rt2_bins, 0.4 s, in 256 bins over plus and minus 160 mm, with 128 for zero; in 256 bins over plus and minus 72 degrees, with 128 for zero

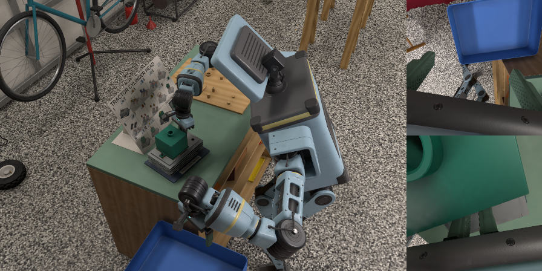R 482 -80 101, 7 9 -99, 66 -75 -2, 13. L 374 511 257, 0 0 -100, 70 -72 0, 110. Base. Camera 277 1221 1399, 6 -71 -70, -100 -5 -4

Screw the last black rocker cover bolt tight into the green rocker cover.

0 130 127 128 121 123 200 225 128 128 128 128 128 128 0 128 128 128
